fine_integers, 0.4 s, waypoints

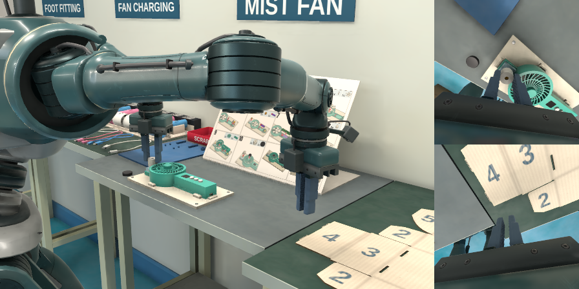R 439 -339 98, 0 0 -100, 3 -100 0, 10. L 349 206 60, 0 0 -100, 64 -77 0, 25. Base. Camera -109 -980 452, 47 84 -27, 87 -49 0
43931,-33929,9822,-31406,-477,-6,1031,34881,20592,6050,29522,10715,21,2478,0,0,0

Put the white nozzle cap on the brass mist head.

43927,-33929,9821,-31377,-590,-223,1031,34907,20594,5662,29525,10709,33,1891,-10,2,2
